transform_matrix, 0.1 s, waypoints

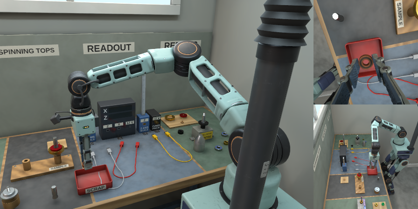R 418 362 101, 0 -1 -100, 100 6 0, 34. Base. Camera -348 456 621, 84 -39 -38, -41 -91 3
matrix: -0.057 0.998 -0.001 0.418 0.998 0.057 -0.010 0.362 -0.010 -0.001 -1.000 0.101; gripper: 0.034
base: 0.000 0.000 0.000

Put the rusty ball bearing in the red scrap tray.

matrix: -0.034 0.999 0.000 0.417 0.999 0.034 -0.003 0.366 -0.003 0.000 -1.000 0.088; gripper: 0.024
base: 0.000 -0.001 0.000
